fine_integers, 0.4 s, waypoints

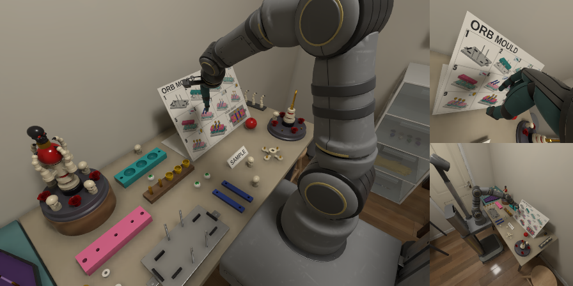R 505 -146 1030, 1 -1 -100, 76 -64 1, 25, tips 13 13 105, 13 65 105, 6 36 63. Base. Camera 60 336 1400, 50 -59 -64, -76 -65 0
50548,-14591,102953,28378,13192,135,2517,1283,1294,10452,1315,6516,10542,556,3625,6256,0,0,0

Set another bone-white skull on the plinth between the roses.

60734,150,100774,29125,13320,3063,2544,1291,1281,10452,1319,6557,10539,558,3644,6211,-6,-15,0
